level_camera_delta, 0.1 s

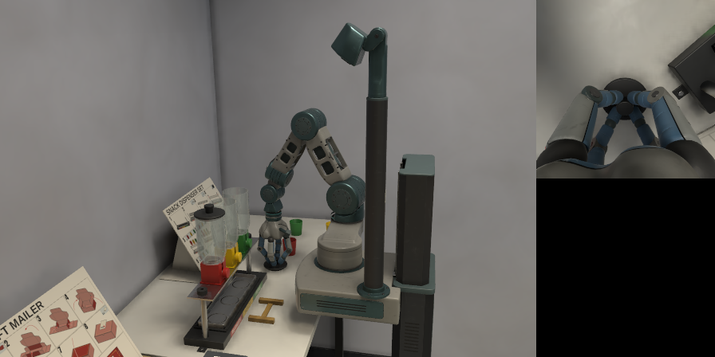R -5 819 1764, 0 100 0, -96 0 27, 19, tips 0 -19 158, 18 0 158, 0 19 158, -21 0 158. Base. Camera 851, -1 28 96, 100 4 0

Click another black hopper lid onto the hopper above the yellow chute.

R500498500500500500483t500519488i471500481m500471481r529500482 B500500500
